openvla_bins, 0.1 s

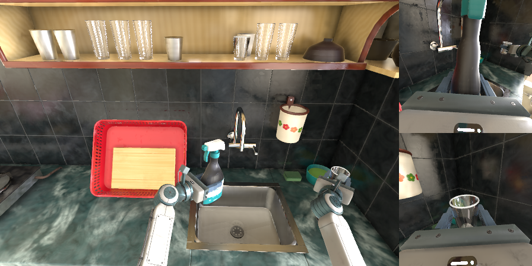R 540 172 798, 65 -31 69, 76 32 -57, 57. L 53 180 794, 78 -14 62, 62 39 -68, 56. Head 2 29. Camera 960, 0 -87 -49

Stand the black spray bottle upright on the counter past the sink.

141 143 130 128 128 128 126 128 128 128 128 128 128 113 128 128
